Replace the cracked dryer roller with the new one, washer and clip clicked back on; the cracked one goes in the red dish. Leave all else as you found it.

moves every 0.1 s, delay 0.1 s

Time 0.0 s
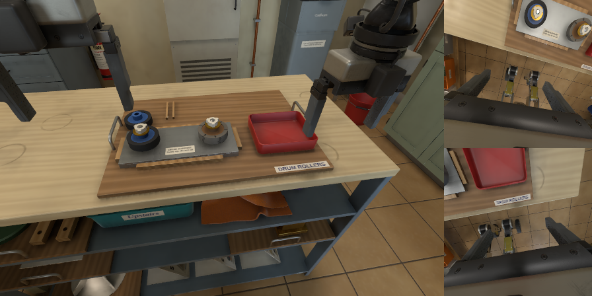C543 R551558324500600500598500519110e604489277 L454539308500600500598500519110e396496266

hold
B502500495
B506500482
B512500465
R501501500 L501500501 B518499451
B522499441
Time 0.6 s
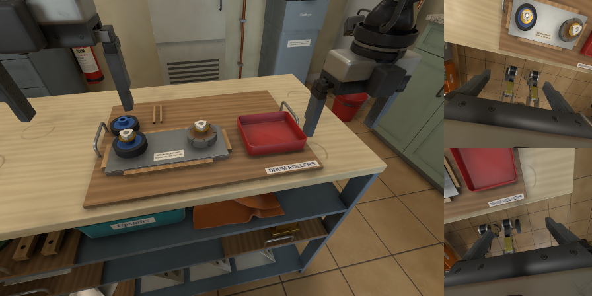C543 R551558324500600500598500519110e603489278 L454539308500600500598500519110e396496263

R501500500 L501500501 B524499436
B523499436
B520498442
B517499453
R500500500 B512500467
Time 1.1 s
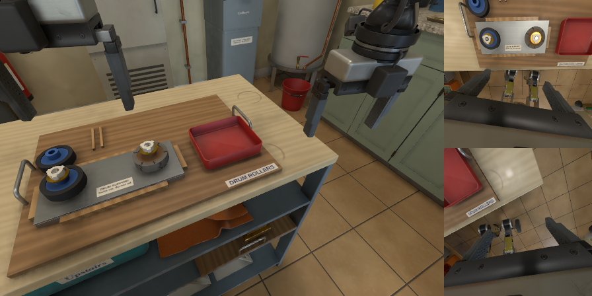C543 R551559324500600500598500519110e603489277 L454539308500600500598500519110e396496263

B505500484
R499499500 L499500499
hold
R499500500
hold
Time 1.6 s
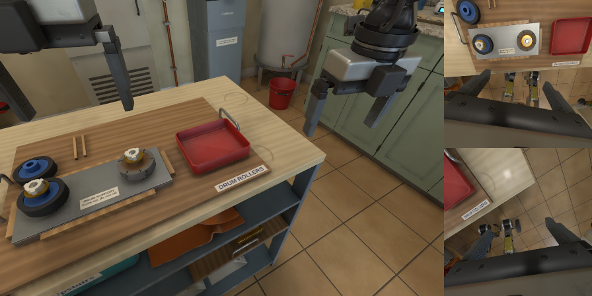C543 R551558324500600500598500519110e604489277 L454539308500600500598500519110e397496266

hold
L500507505500496500492
L500515510500491500476
L500519513500486500500
L501521514500483500484
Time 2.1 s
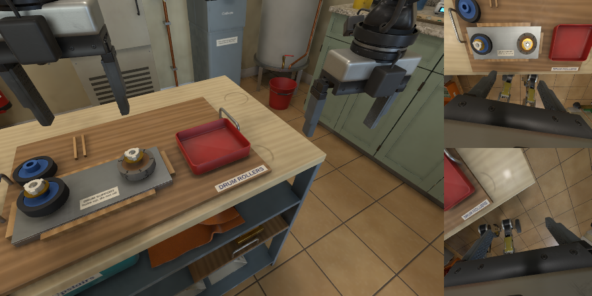C543 R551558324500600500598500519110e604489277 L454543311500600500596500528086e397497267

L501521514500482500500
L500520513500481500485
L500519512500481500500
L500519512500482500491
L500519513501482500500e505503506
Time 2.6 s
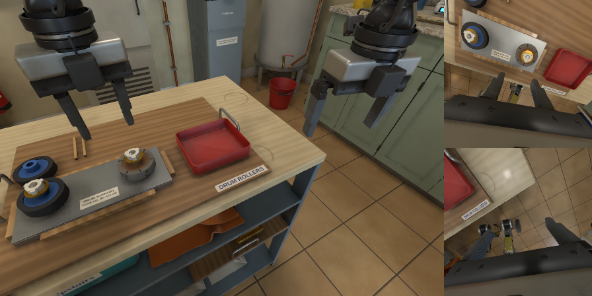C543 R551558324500600500598500519110e604489277 L454554318500600499580501560046e399501271

L501520513501482500500e505503506
L501522514500482500500e506506508
L500524514500483500500
L500523512500488500500
L500519509501493500500
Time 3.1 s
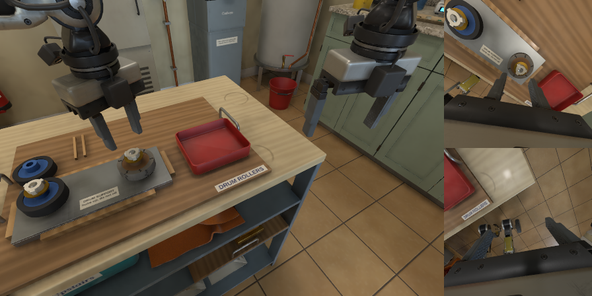C543 R551558324500600500598500519110e604489277 L454568326500600499555501584046e403505277

L500511505
hold
hold
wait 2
L500507499499500499500
L499515499
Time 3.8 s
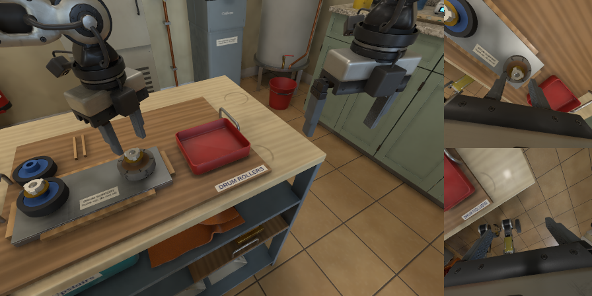C543 R551558324500600500598500519110e604489277 L454570328500600500552500585046e403506278

L499517499
L500513500
L500508500
hold
hold
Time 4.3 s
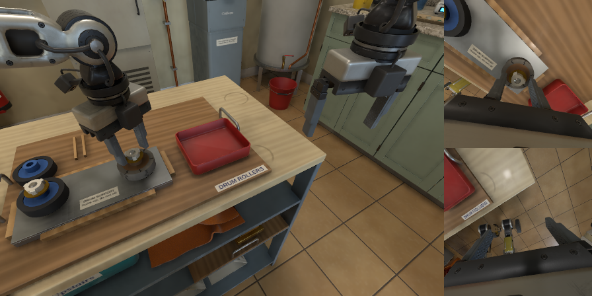C543 R551558324500600500598500519110e604489277 L454577327501600499552500585046e402510278

L500500500500500500460
L500500500500500500460
L500500500500500500469
hold
hold
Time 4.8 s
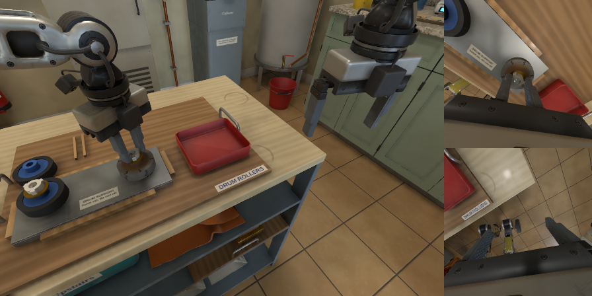C543 R551558324500600500598500519110e604489277 L454578327501600499552500585027e402510278

hold
L500497500
L500495500
L500493500
L500491500
L500490500
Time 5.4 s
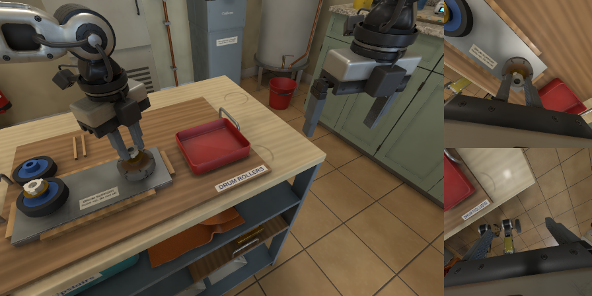C543 R551558324500600500598500519110e604489277 L454575327500600499552500585027e402509278

L500492500
L500496500
hold
hold
L496495507
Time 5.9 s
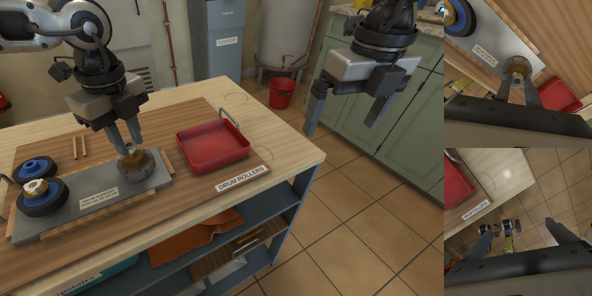C543 R551558324500600500598500519110e604489277 L454572327501600499552500585027e402508278

L491491516
L486494527
L482500535e512505510
L481509537e515509513
L482518535
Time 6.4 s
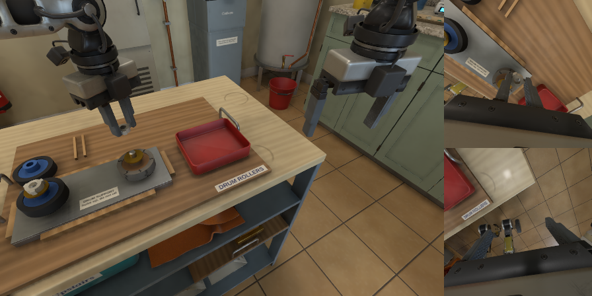C543 R551558324500600500598500519110e604489277 L447570340501600499552501585027e406509280

L485529529
L489537521
L494537512
L497532505
L499523502
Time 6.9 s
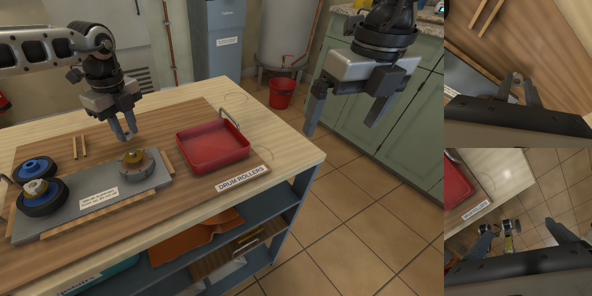C543 R551558324500600500598500519110e604489277 L441587352501600499552501585027e412520287

L500515501
L500508500
hold
L500501499
hold
L500501499500500499515
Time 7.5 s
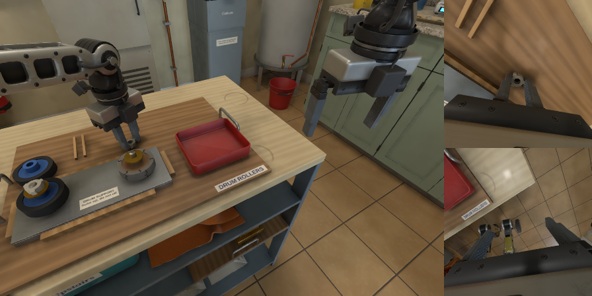C543 R551558324500600500598500519110e604489277 L441593352500600500552500585027e413524288

hold
hold
hold
L500498501
L500492501
L501482500500500500504
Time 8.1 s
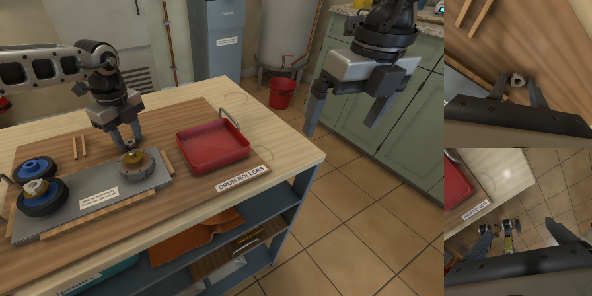C543 R551558324500600500598500519110e604489277 L441593352501600499552500585042e412524287

L502469496
L504460491500500501505
L509460481
L515465471500500500503e487473486
L519476462e486476485
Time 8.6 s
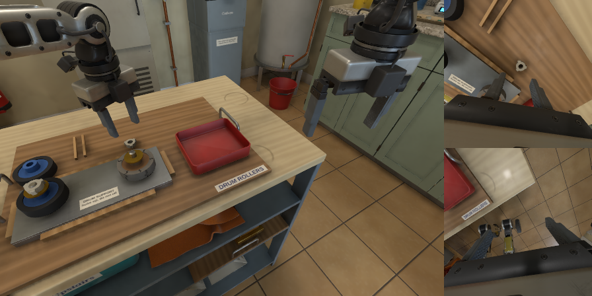C543 R551558324500600500598500519110e604489277 L443576348501600500552500585051e409515284

L521489458
L519503462499500500500
L515514470
L509519483
L503518495
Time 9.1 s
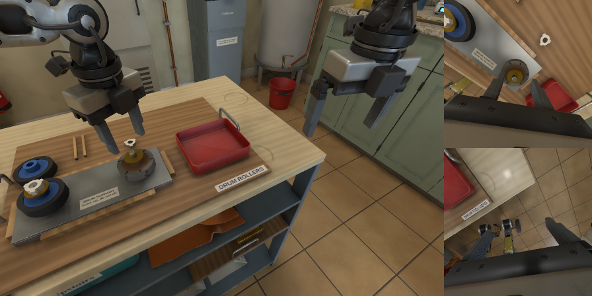C543 R551559324500600500598500519110e604489277 L454573327500600500553500585054e402508278

L501515500
L500513500
L500507500
L500502500
hold
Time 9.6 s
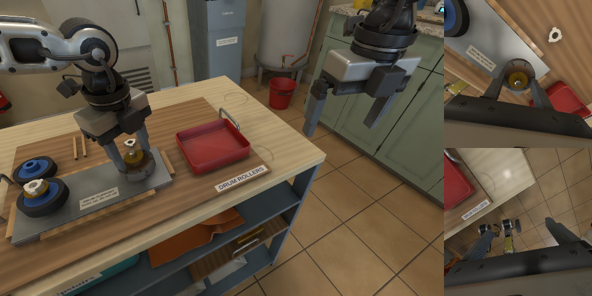C543 R551559324500600500598500519110e604489277 L454579327500600500552500585054e402511279

L500500500500500500460
L500500500500500500460
L500500500500500500460
L500500500500500500490
L500500500500500500490
L500500500500500500490
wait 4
L500488500
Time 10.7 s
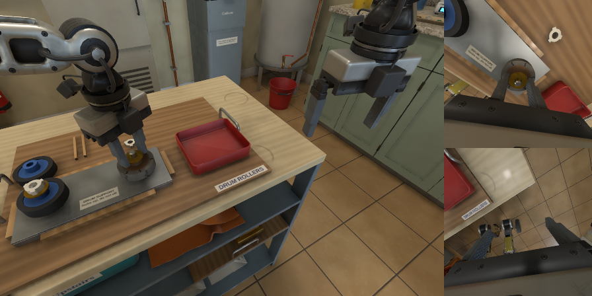C543 R551559324500600500598500519110e604489277 L454579327500600500552500585037e402511279

L499477502
L492475515
L484481530
L480495539e513503510
L478510542
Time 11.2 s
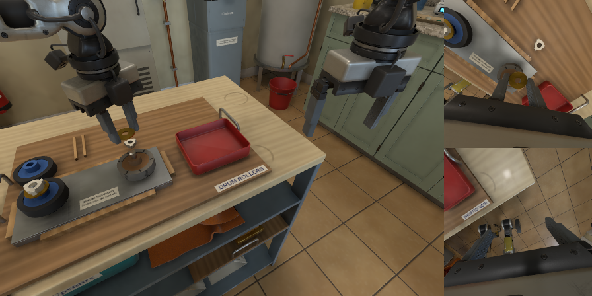C543 R551559324500600500598500519110e604489277 L449570336501600499552500585037e404508279

L480524537
L484535530
L491539519
L496536509
L498527503
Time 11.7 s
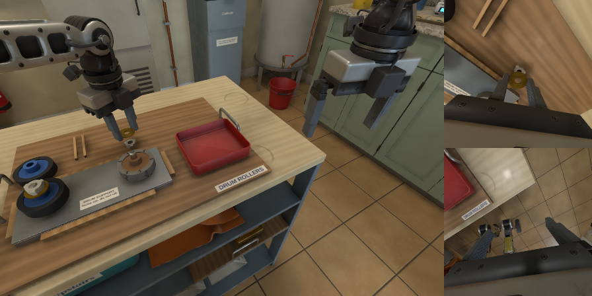C543 R551559324500600500598500519110e604489277 L441585352501600499552501585037e412519286

L500517501
L501508500
hold
hold
L500500500500500499513
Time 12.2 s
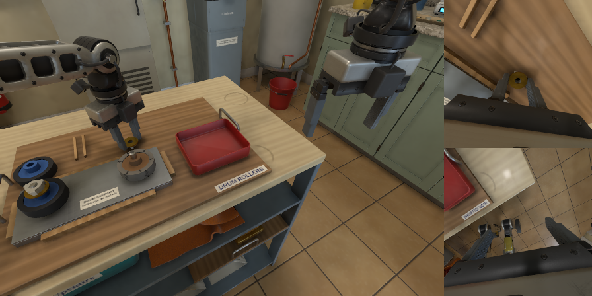C543 R551559324500600500598500519110e604489277 L441592352500600500552500585037e412523287

hold
hold
hold
L500497500
L500490500
L501478497500500500514
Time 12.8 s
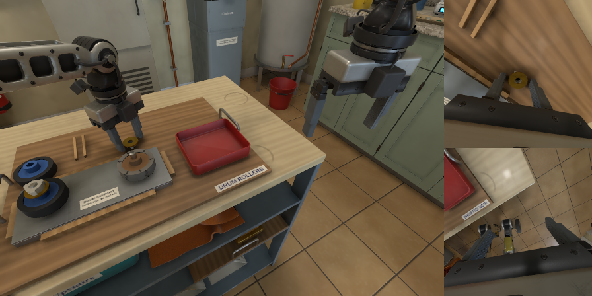C543 R551559324500600500598500519110e604489277 L441591352501600500553500585050e412523287

L504466492
L508462484500500501522
L513464474e489473487
L517472466499500500508e487476485
L521481460e487481485
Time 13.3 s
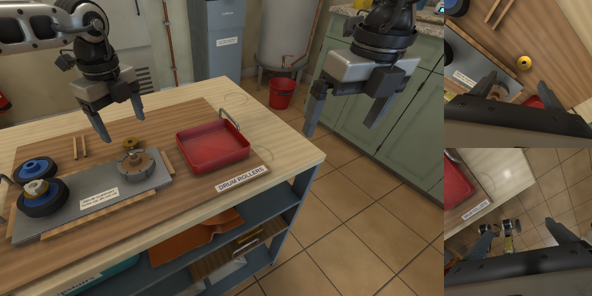C543 R551559324500600500598500519110e604489277 L445573343500600500553500585094e406510281

L520494462
L517508469500500500500
L511518480
L505521491
L501521498
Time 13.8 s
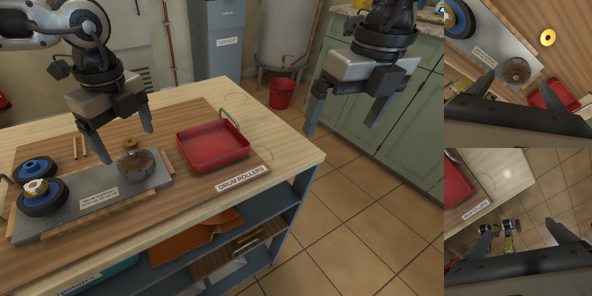C543 R551558324500600500598500519110e604489277 L454573327500600500553500585094e402507278

L500521500
L500520500
L500516500
L500511500
L500505500
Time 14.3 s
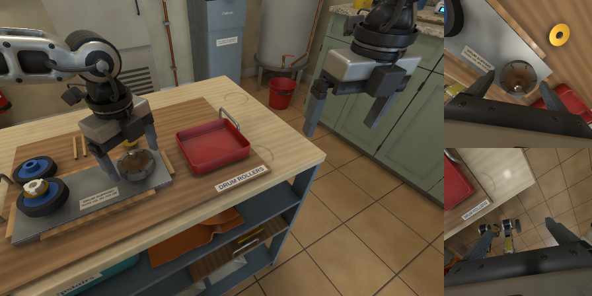C543 R551558324500600500598500519110e604489277 L454584327500600500553500585094e402513279

hold
hold
L500500500500500500460
L500500500500500500460
L500500500500500500460
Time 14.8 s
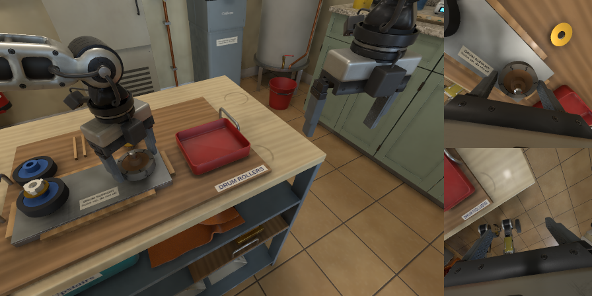C543 R551558324500600500598500519110e604489277 L454585327500600500553500585073e402513279

L500500500500500500490
L500500500500500500490
L500500500500500500490
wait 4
L500488500
L500475500
L500467500
L502465501e504482496
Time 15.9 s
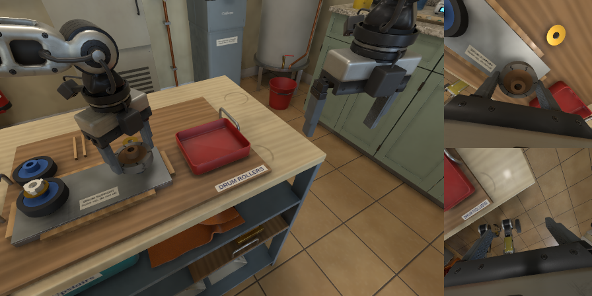C543 R551558324500600500598500519110e604489277 L454578327500600500553500585073e402511279

L515471508
L530481516
L540494521
L544503523
L545509524
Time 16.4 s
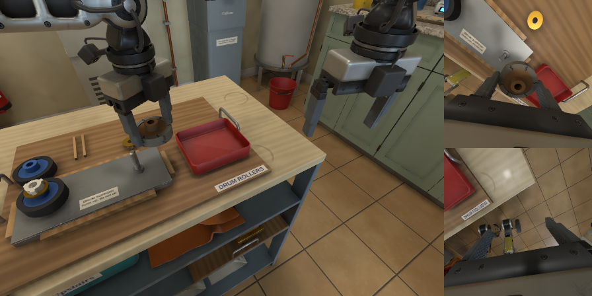C543 R551558324500600500598500519110e604489277 L468568334500600499553501585073e413506283

L544512524
L543515523
L539518521
L528518515
L517516509
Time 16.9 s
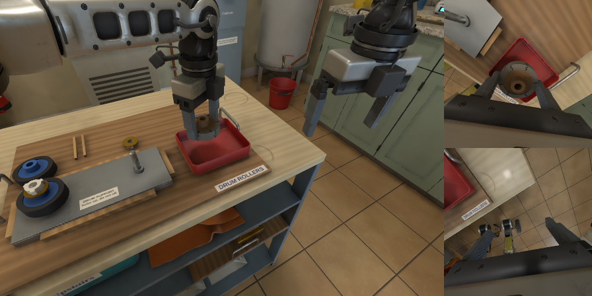C543 R551558324500600500598500519110e604489277 L491575346500600499553501585073e440514293

L507509505
L502503502
hold
hold
L499507500
L499515500
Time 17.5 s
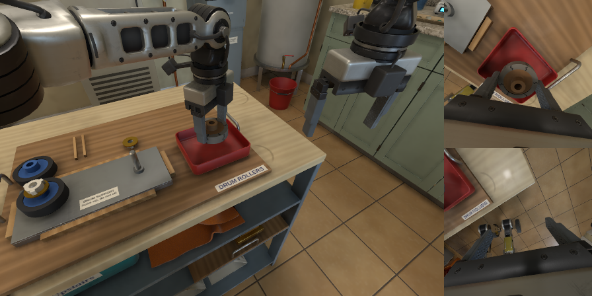C543 R551558324500600500598500519110e604489277 L494579348500600500553500585073e446518294

L500519499
L500518499
L500517500
L500514500
L500508500
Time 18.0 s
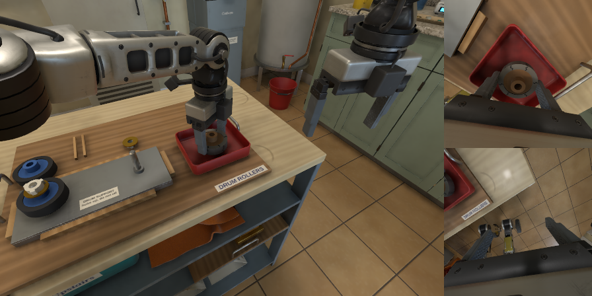C543 R551558324500600500598500519110e604489277 L494588348500600500553500585073e446523295

hold
L500500500
hold
L500500500500500500511
hold
hold
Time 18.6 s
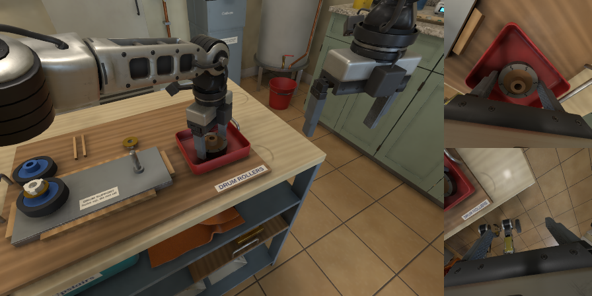C543 R551558324500600500598500519110e604489277 L494590348500600500553500585084e446524295

hold
L500498500
L500484500
L498468500e498480497
L488463497500504500500
L476467495500508500503
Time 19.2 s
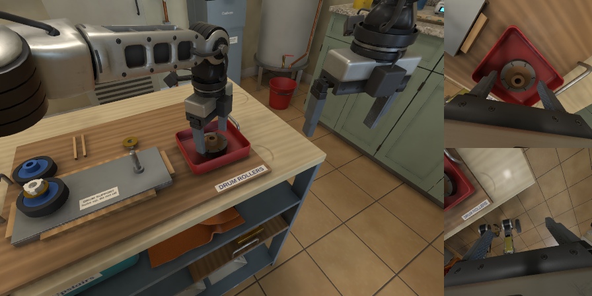C543 R551558324500600500598500519110e604489277 L493581347500600500553500585084e443517294

L464475493500511500500
L456483490500513500500
L451489489499514500500
L450493490499515500503
L450496490500516500500
